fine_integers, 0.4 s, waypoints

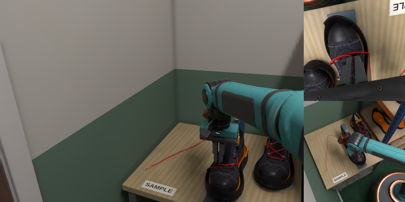R 466 383 114, 6 1 -100, -23 97 0, 5. Camera -238 77 615, 73 58 -36, 61 -79 -7
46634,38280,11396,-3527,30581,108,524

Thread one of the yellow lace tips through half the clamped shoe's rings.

47183,38385,11270,-3156,30269,147,23
